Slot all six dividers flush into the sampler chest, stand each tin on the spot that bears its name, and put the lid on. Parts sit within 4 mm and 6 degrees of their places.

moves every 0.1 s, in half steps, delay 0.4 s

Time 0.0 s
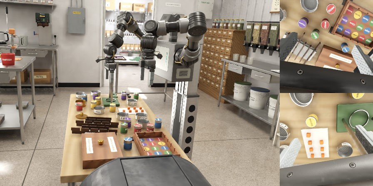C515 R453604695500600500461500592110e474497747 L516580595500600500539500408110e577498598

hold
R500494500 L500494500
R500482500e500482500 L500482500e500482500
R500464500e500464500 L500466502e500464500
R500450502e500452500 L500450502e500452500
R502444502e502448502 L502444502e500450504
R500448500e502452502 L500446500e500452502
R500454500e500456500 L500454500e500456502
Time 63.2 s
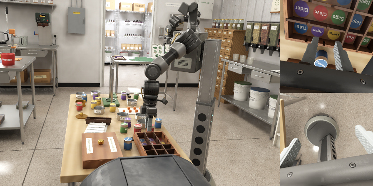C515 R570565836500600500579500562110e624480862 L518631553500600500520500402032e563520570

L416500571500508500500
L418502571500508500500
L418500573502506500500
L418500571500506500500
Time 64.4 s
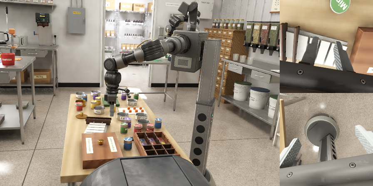C515 R570565835500600500579500562110e624479863 L465631600500600500505500400032e517536582

L458546537
L478542517
L493526505
hold
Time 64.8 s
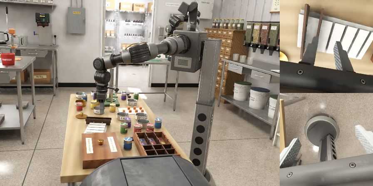C515 R570565836500600500579500562110e624479863 L451635612500600500502500400032e505540591

hold
hold
hold
L500502498
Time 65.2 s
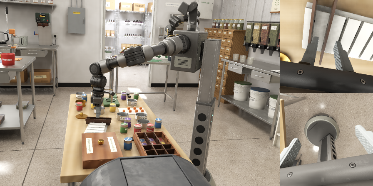C515 R570565835500600500579500562110e624479863 L447642616501600500501500400032e498545598

L500506498
L500508500
L500510502
L500510500
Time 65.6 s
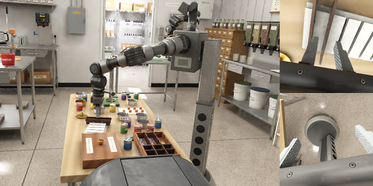C515 R570565836500600500579500562110e624479863 L447642616500600500501500400032e498545598

L500510500
L500510500
L500512500
L500512500
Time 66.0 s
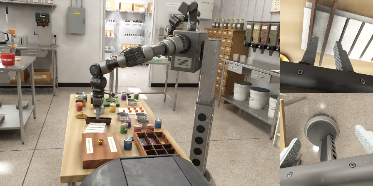C515 R570565835500600500579500562110e624479863 L447644616500600500501500400032e498546598

L500510500
L500510500
L500510500
L500510500
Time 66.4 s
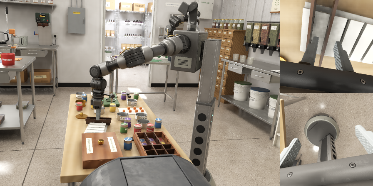C515 R570565835500600500579500562110e624479863 L447646615500600500501500400032e497547599

L500510500
L502510500
L500510500
L500508500
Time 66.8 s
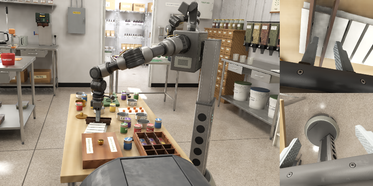C515 R570565835500600500579500562110e624479863 L447648615500600500501500400032e497548600

hold
hold
L500500502500500500468
hold
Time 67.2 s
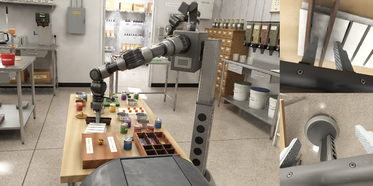C515 R570565835500600500579500562110e624479863 L447651615500600500501500400032e497550600

hold
hold
hold
hold
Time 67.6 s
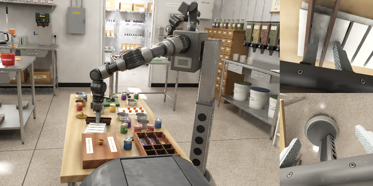C515 R570565835500600500579500562110e624479863 L447651615500600500501500400022e497550600

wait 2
L500480500
L502456498
L509428493
L522418483
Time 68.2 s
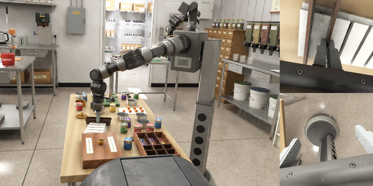C515 R570565835500600500579500562110e624479863 L447651616500600500501500400004e497550600

L546428466500498500500
L568452449500496500500
L583474437500494500500
L587488435500494500500
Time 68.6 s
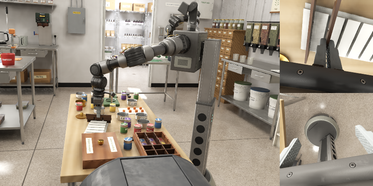C515 R570565835500600500579500562110e624479863 L448640615500600500501500400004e499546597

L589496435500494498500
L587500437502494498500e577472458
Re504504500 L587500437502494500500e584474461
L587498435500492500500
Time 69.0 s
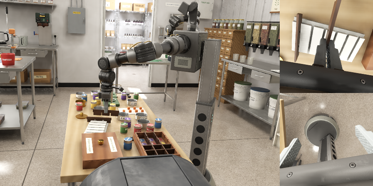C515 R570565835500600500579500562110e624479863 L462631604499600500504500400004e511538586

L587498435500492500500
L589502435500492500500
L585500437500494500500
L587500435500494500500e577474486
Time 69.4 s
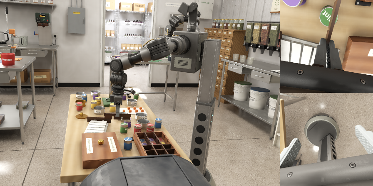C515 R570565836500600500579500562110e624480862 L480631591500600500508500400004e528532576

L587498435500492500500e575476491
L589500435500492500500e574478493
L587502435500494500500
L587506435500494500500
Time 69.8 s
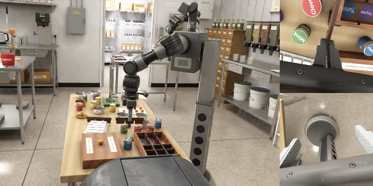C515 R570565835500600500579500562110e624480863 L498631577500600500513500401004e545525571

L581518440
L572528447500496500500
L550536462
L526538479
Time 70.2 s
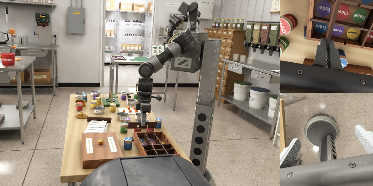C515 R570565835500600500579500562110e624480863 L516632563500600500518500402004e560520570

L509526493
hold
hold
hold
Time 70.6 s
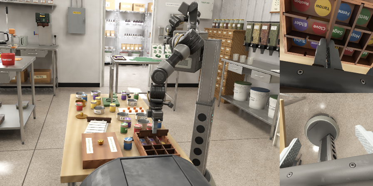C515 R570565835500600500579500562110e624480863 L529638554500600500521501402004e567520570

hold
hold
L500504500500498500500
L500506500500496500500
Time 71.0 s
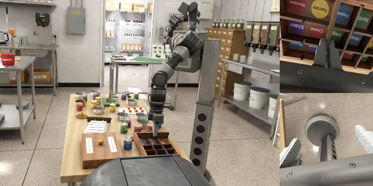C515 R570565835500600500579500562110e624480863 L530640553500600500521500402004e566522569

L498508502
L500508500
L500508500
L500508500
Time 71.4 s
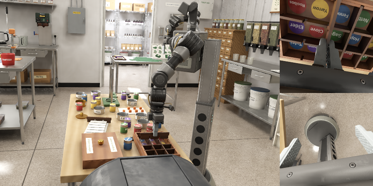C515 R570565835500600500579500562110e624480863 L530640553500600500522500402004e566522569

L500510500
L500510500
L500512500
L500512500
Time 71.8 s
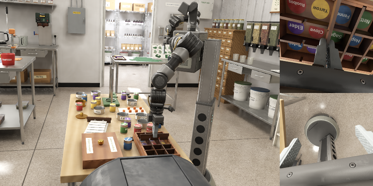C515 R570565835500600500579500562110e624480863 L530642553500600500522500403004e565523569

L500510500e502512500
L502510500
L502508500
L500504500
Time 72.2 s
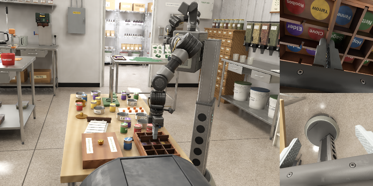C515 R570565835500600500579500562110e624480863 L530645553500600500522500403004e564525569

L498502502
hold
L500500504
L500502502
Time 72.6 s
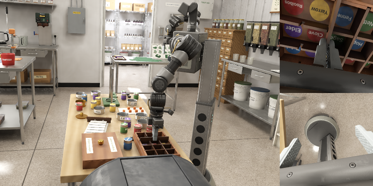C515 R570565835500600500579500562110e625480862 L530646553500600500522500403004e564527569

hold
L500506500
L500510498
L500514500
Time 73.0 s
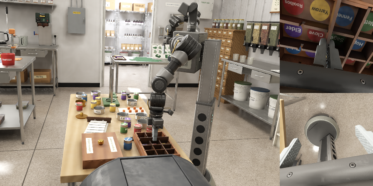C515 R570565835500600500579500562110e624480862 L530647554500600500522500403004e564527569

L500514498
L500512500
L500510500
L500508500
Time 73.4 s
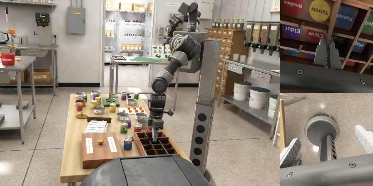C515 R570565836500600500579500562110e624480862 L530648553500600500522500403004e563528569

L500506500
hold
hold
L500500500
